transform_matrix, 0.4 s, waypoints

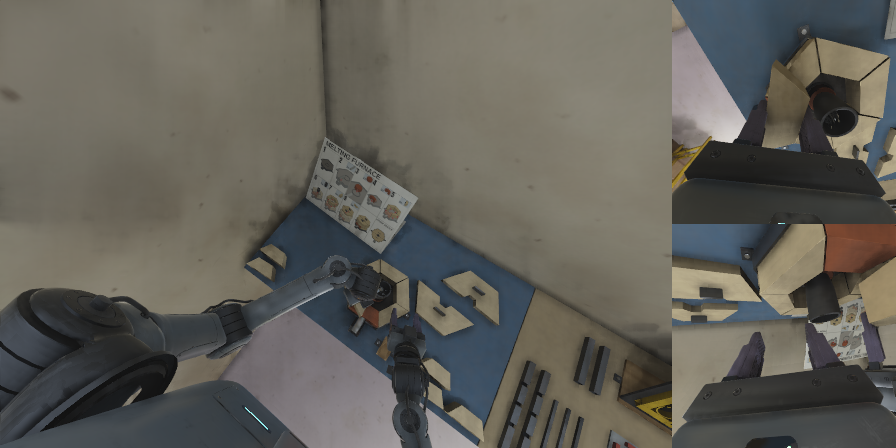R 389 -102 172, 73 27 -63, -35 94 0, 58. L 359 50 155, 0 0 -100, 87 -48 0, 45. Base. Camera 209 35 1018, 34 24 -91, 58 -81 0
right matrix: -0.588 -0.351 0.728 0.389 -0.223 0.936 0.272 -0.102 -0.777 -0.003 -0.629 0.172; gripper: 0.058
left matrix: 0.485 0.875 -0.001 0.359 0.875 -0.485 0.000 0.050 -0.001 -0.001 -1.000 0.155; gripper: 0.045
base: 0.000 0.000 0.000

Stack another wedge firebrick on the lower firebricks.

right matrix: -0.902 -0.052 0.428 0.353 -0.043 0.999 0.031 -0.195 -0.429 0.009 -0.903 0.147
left matrix: 0.498 0.867 0.000 0.361 0.867 -0.498 0.001 0.042 0.001 0.000 -1.000 0.154; gripper: 0.033
